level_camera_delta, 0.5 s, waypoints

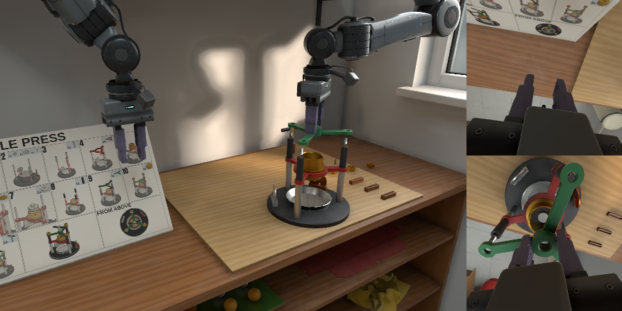R 208 262 892, 0 100 0, 49 0 87, 35. L -218 267 709, 0 100 0, 86 0 51, 30. Base. Camera 505, 0 36 93, 100 1 0

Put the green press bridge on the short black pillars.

R498510500500500501465 L500500500 B500500500
